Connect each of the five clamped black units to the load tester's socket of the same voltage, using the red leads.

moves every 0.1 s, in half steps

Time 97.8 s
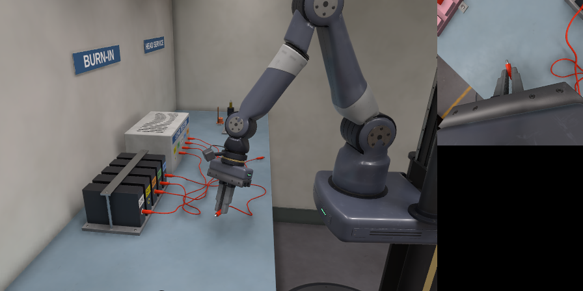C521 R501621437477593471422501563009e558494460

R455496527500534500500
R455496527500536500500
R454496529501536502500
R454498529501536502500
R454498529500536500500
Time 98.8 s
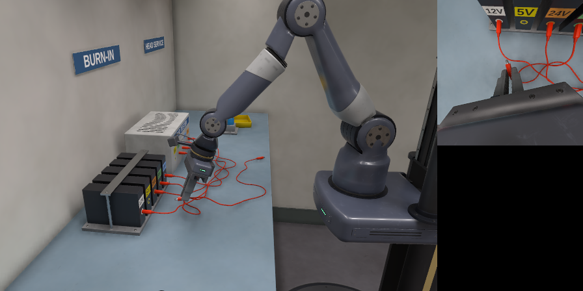C521 R475620452464593491479501598009e549499462

R455504525500536500500
R454508523501536502500
R456514519501536502500
R456518516498534501500
R461520512498522501500
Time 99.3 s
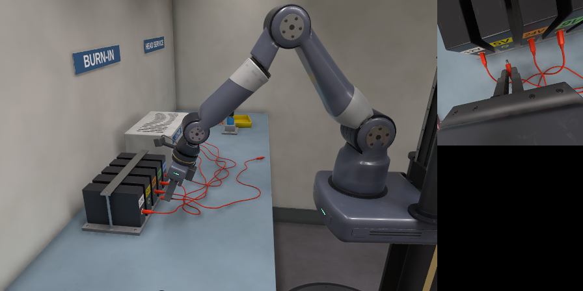C521 R462624458463593503511501599009e541506461

R468520509
R481512506500502500500
R496504501
hold
hold
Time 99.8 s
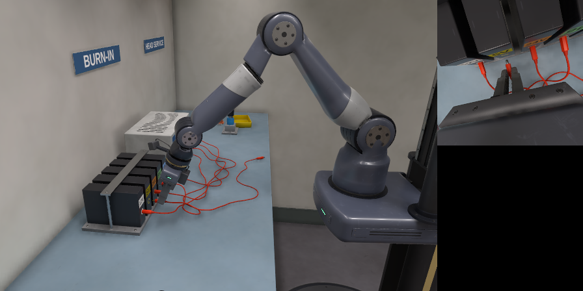C521 R459626458463593504513501599009e537510461

R501498502
hold
R498500501
R491502502
R484502503
R484498503
R488498502
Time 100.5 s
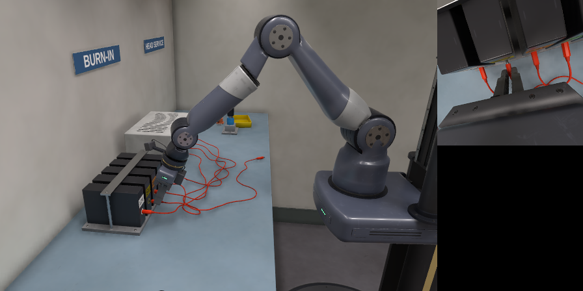C521 R456627459463593504513501599009e536512461

R488498502
R481498503
R478498505
R481498506
R478498505
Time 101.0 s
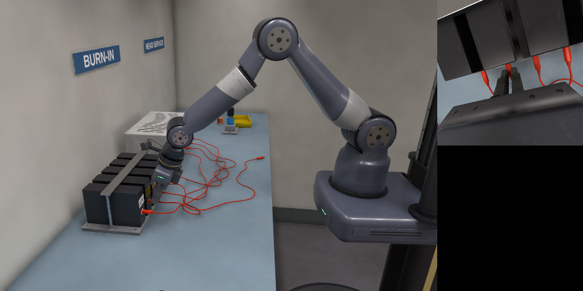C521 R454627459465594504513501599009e534513461

R475500505
hold
hold
R490500503
R500500503
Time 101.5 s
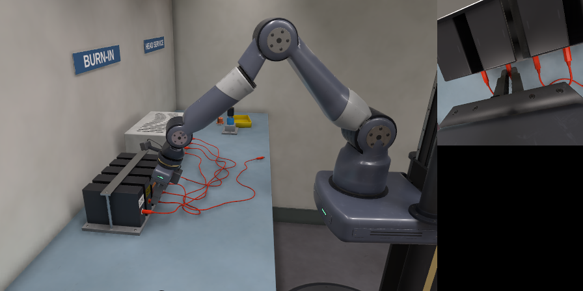C521 R454627459465594504513501599009e534513461

R503500503
hold
R501498502
hold
R501498502501500502516
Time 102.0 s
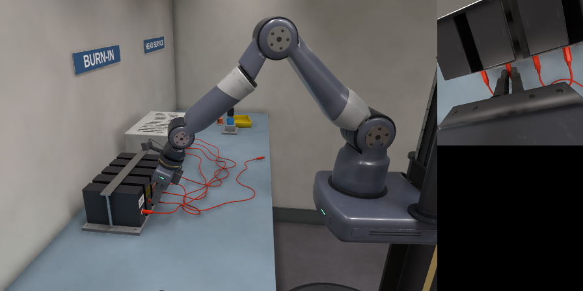C521 R454627459463593504513501599009e535513461

hold
hold
hold
hold
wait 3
R504498502
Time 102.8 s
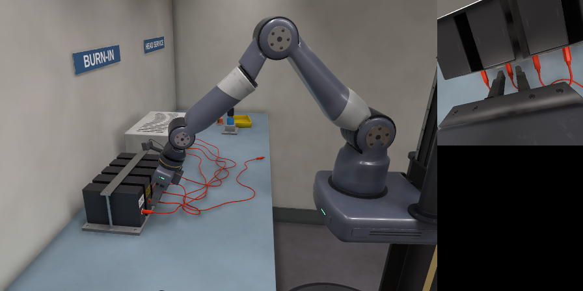C521 R454627459463593504513501599025e535512461

hold
hold
hold
R521480500500508500500
R541462502500516500500
R552456511500524500500
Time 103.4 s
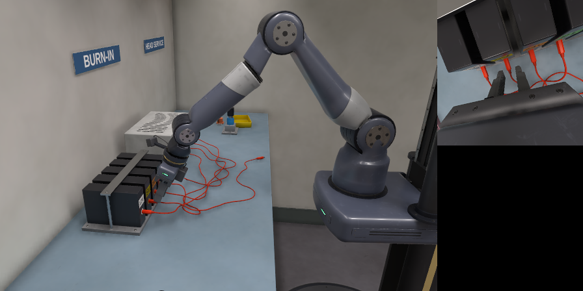C521 R459623459463593506519501598025e539508460

R555464524500534500500
R551476538500538500500
R549486548500536500500
R546494558500538500500
R543498560500538500500
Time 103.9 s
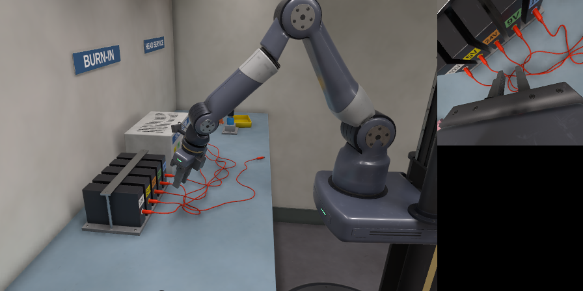C521 R471617468467593517547501588025e548500463

R542500559500538500500
R542500559500538500500
R542500562500538500500
R543500560500536500500
R543500560502536499500
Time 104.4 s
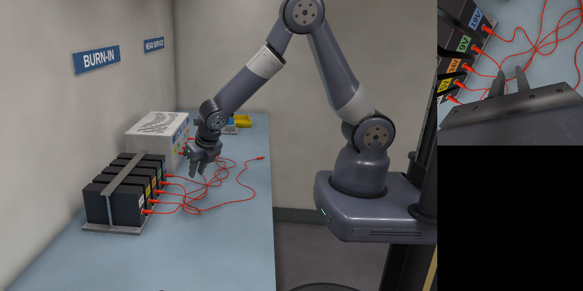C521 R483618486476593528578501563025e551498468

R543500560502538499500
R542500559500538500500
R543500558500538500500
R543500558500538500500
R543502558502536499500
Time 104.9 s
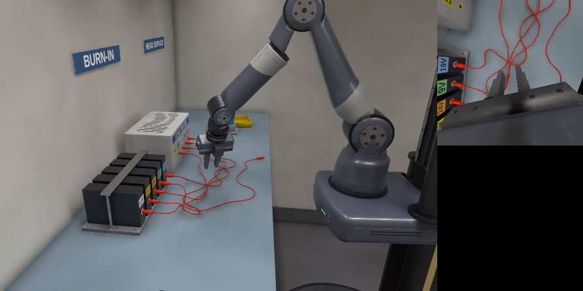C521 R495618503488593535595501531025e553497474

R543502558502536499500
R545500559500538500500
R543500558501538502500
R543500558503538500500
R543500558502536499500
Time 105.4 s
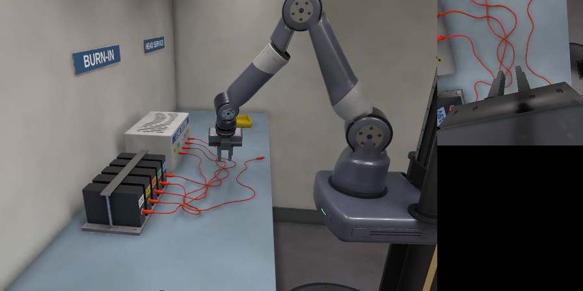C521 R507618519501593538600501495025e555497481

R542500556500536500500
R544502555500538500500
R544502555500538500500
R542500556500536500500
R541500554502536499500
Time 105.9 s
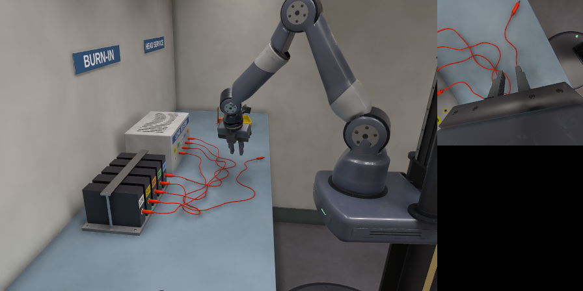C521 R518619533513593535593501464025e557498490

R544500555502538499500
R542500553500536500500
R544500555500536500500
R542500553502538499500
R542504553502538499500
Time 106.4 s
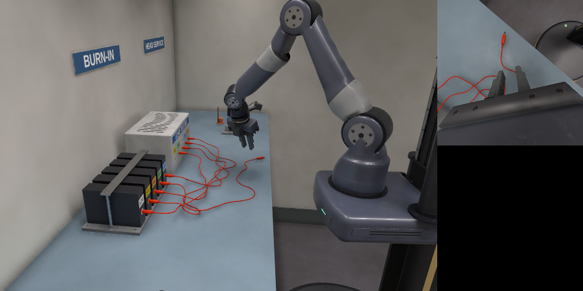C521 R530619549526593527572500431025e559501500

R542508553500536500500
R541514552500536500500
R540520547502536499500
R534528540502530499500
R528532534500522500500
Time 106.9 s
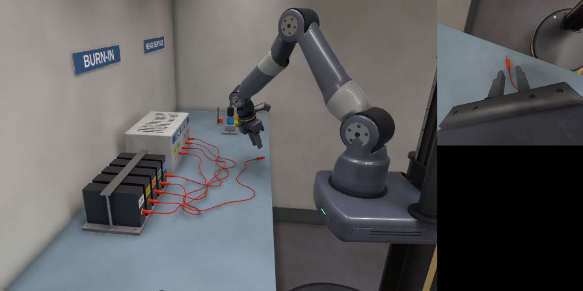C521 R541624563534592517545500411025e560507512

R516522518501512502500
R507506505
hold
hold
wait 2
R499500498
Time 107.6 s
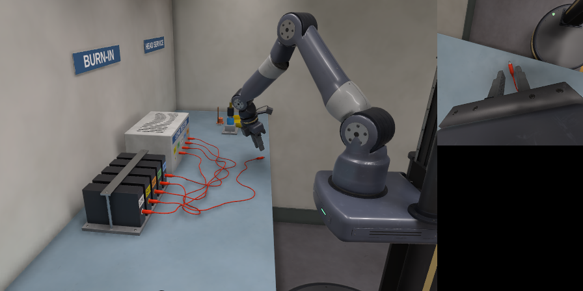C521 R543627565535592516540501408025e560509515

hold
hold
hold
R500518500500502500500
R501536502500504500500
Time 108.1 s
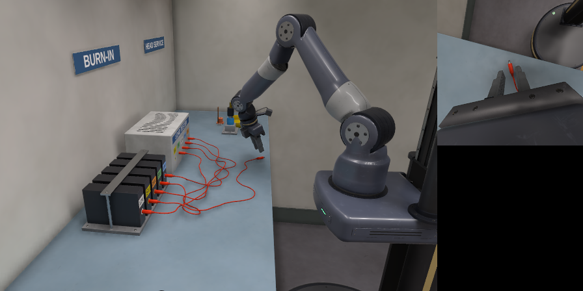C521 R543630565535592515539500408025e559511516

R503540503500504500500
R501536502500504500500
R500530500
R502522499
hold
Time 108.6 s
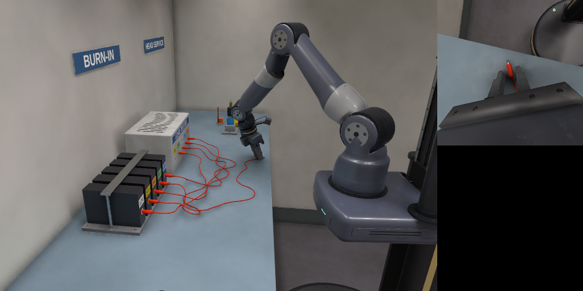C521 R543638566535592515537500407025e556517520

R502502499
hold
R500498500500500500475
hold
hold
R502500499
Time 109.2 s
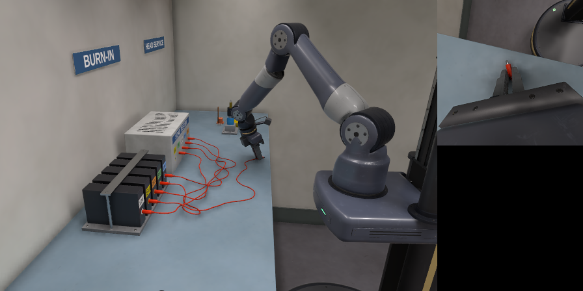C521 R543638566535592515537500407010e556517520

hold
hold
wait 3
R497480497500492500500
R492460496500482500500
R489454496500472500500
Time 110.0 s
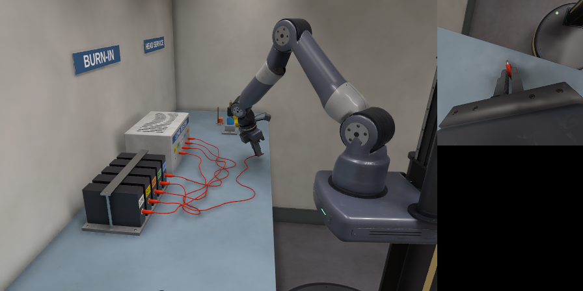C521 R541633566534592518546500411009e557514517

R489460496500466500500
R483464496500466500500
R479466494500464500500
R477470491500464500500
R471474488500464500500
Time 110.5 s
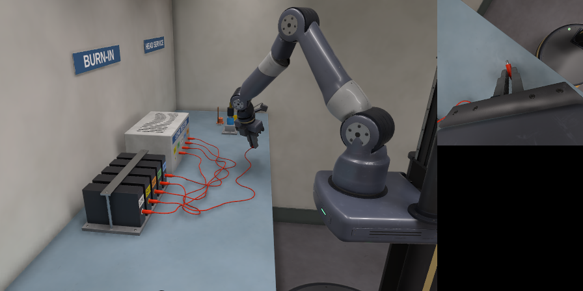C521 R536624564526592528573500432009e559506510

R467480486500464500500
R466486484500462500500
R466490484500462500500
R463494484500464500500
R463496484500464500500
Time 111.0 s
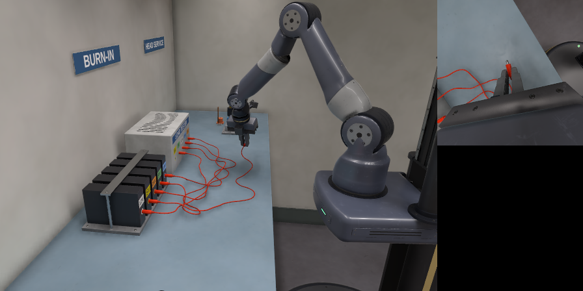C521 R526621560515592536592500462009e559503504

R463496484501464502500
R465498483500464503500
R463498481498464501500
R462498483500464500500
R462498483500464500500
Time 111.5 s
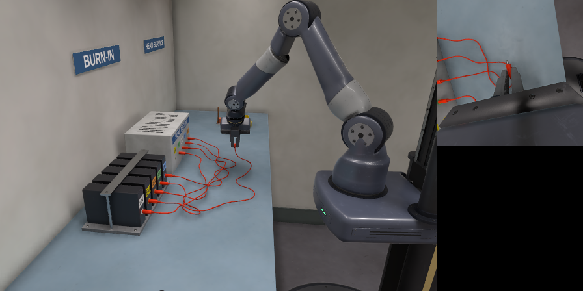C521 R515621555501592539600501496009e558502501

R463498481500462500500
R463496481500462500500
R463496481500464500500
R463498481500464500500
R463498481500464503500
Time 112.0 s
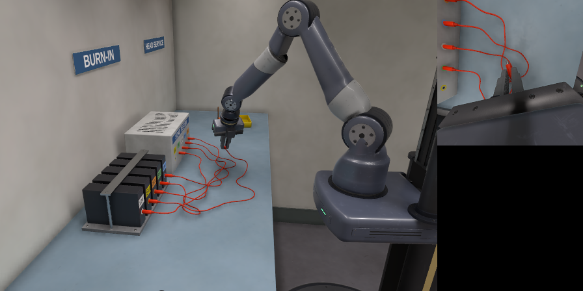C521 R505620550488592537595500531009e557501498

R463498481500464503500
R463496481500464500500
R462496480500464500500
R463498479500462500500
R465498480500462500500
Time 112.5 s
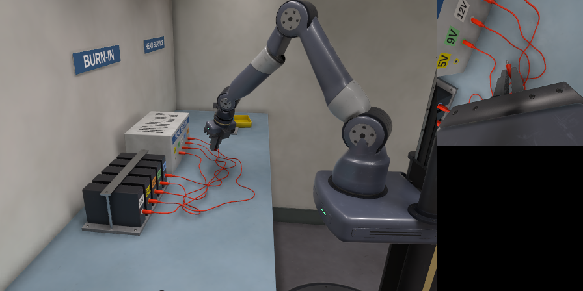C521 R494620545475592530578500562009e555502497

R463498481500464500500
R465498480500464500500
R465498480500464500500
R463500481498462501500
R463502481498462501500
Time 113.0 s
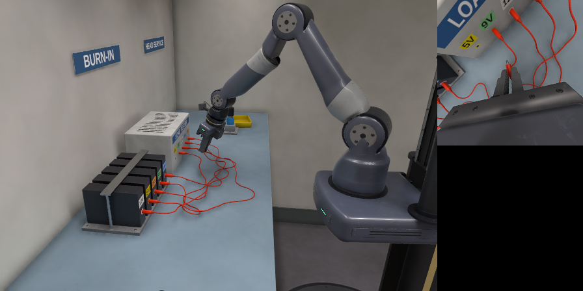C521 R484620539466592520552501585009e553504497

R465504483500464500500
R464506486501464502500
R464508488501464502500
R467512492500462500500
R465516493500464500500
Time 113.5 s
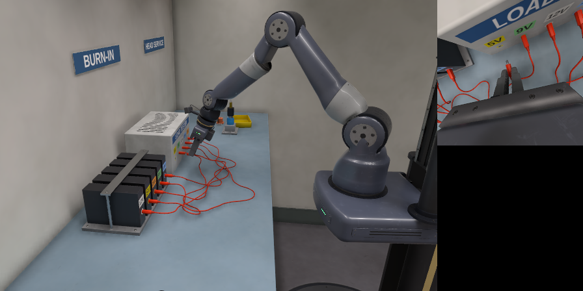C521 R473622536461592507520501598009e548509500

R466520497500478500500
R467520502
R481512503
R496502501
hold
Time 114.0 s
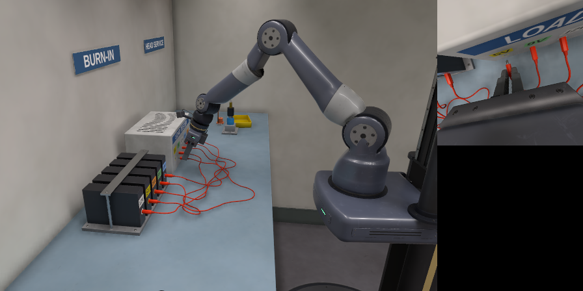C521 R468626536461592505513501599009e543514502

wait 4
R503498500
hold
hold
R494502502500498500500
R486504502
R483502501
R487498500
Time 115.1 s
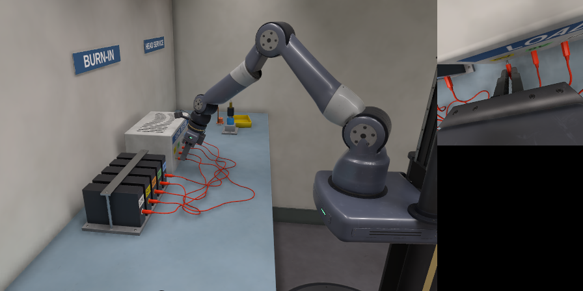C521 R466627536461592504513501599009e542516502

R488498502
R487498500
R484498503
R481498503
R480498504
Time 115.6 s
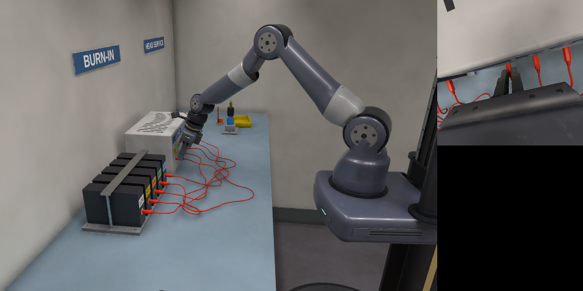C521 R463627537462592504512501599009e540518503

R480498504
R478498505
hold
hold
R491498502
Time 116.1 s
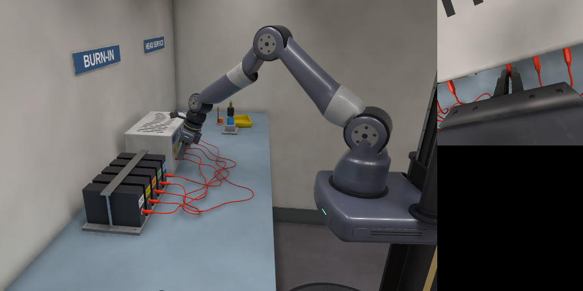C521 R463627537464593503512501599009e540519503

R503498500
R504498499
R504498499
hold
hold
R504498499500500500516
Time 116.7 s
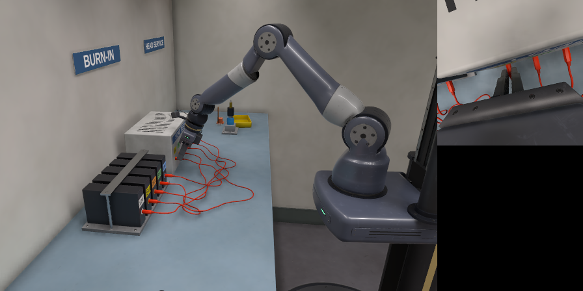C521 R463627537461592504513501599009e541517502

hold
hold
hold
hold
hold
R519480497
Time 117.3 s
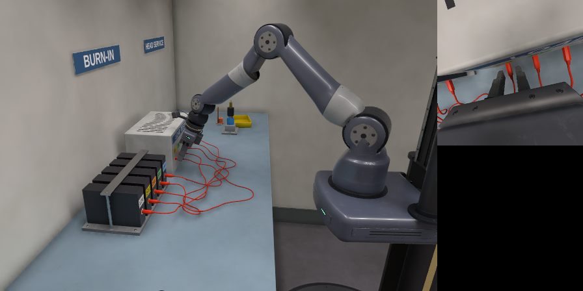C521 R463627537461592504513501599025e541517502

R539460493500500503500
R556446489501498504500
R565440484501496504540
R571440479501496504540
R573440475501498504540
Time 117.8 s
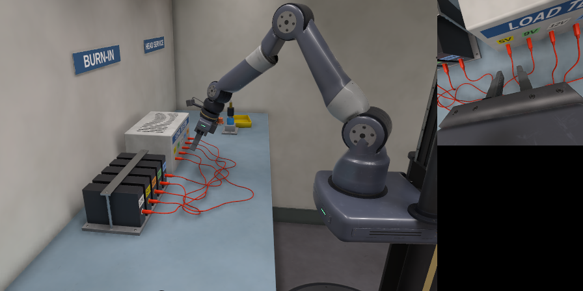C521 R478613533457590504510500599035e555502497

R575444474501498504540
R575444471500496506536
R572446471500496506500
R569450473
R557458478500498503500
